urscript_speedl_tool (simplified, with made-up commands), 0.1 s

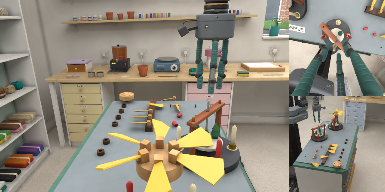R 187 189 611, -1 100 1, -76 -1 65, 48. Base. Camera 1256, -1 33 94, 100 4 0

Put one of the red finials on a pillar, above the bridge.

speedl(in_tool([0.000, 0.003, 0.000, -0.01, -0.03, 0.00]), a=5)
rq_move(159)
set_base([0.082, -0.162, 0.22])
